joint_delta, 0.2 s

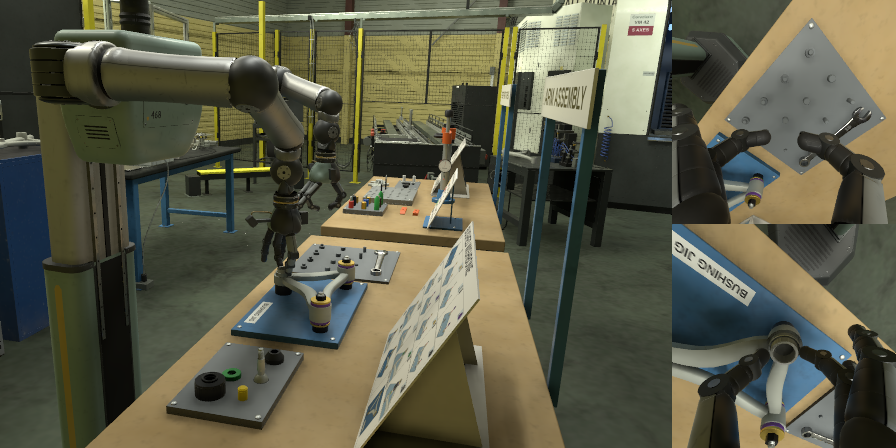R joints 91 -7 -113 97 -67 -1 57, 379 90 78, -1 -1 -100, -71 70 1, 33, tips 0 -26 145, 23 78 145, 0 25 147, -23 78 145. L joints 106 81 -118 123 -79 -5 -5, 372 414 149, -1 0 -100, 72 70 -1, 27, tips 0 23 129, 23 -101 131, 0 -21 130, -23 -102 129. Torso joints 854. Base. Camera 857 -1073 499, -28 93 -24, 96 29 3

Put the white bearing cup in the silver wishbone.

R500500500500500500500507t500496500i500507497m500503500r500507497 L500500500500500500500499t500499500i500497498m500500500r500501501 B500500500
